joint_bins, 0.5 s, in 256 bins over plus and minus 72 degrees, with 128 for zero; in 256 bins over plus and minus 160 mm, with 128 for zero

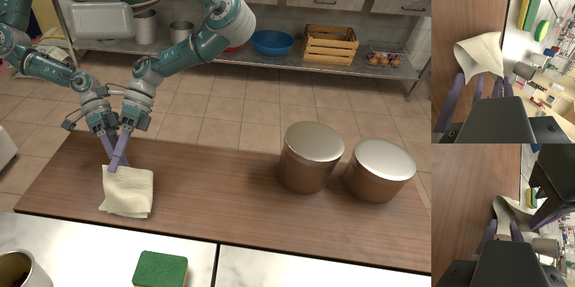R joints 40 16 -92 91 -8 -43 5, 355 88 889, 60 53 -60, 71 0 70, 30. L joints 77 36 -126 116 -4 -63 -134, 401 97 944, 76 -20 -62, 65 26 72, 2. Torso joints 657. Camera 776 370 1432, -70 -9 -70, -15 99 3

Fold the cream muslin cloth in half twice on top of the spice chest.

127 161 129 163 127 126 127 97 126 126 125 128 125 126 126 0 128
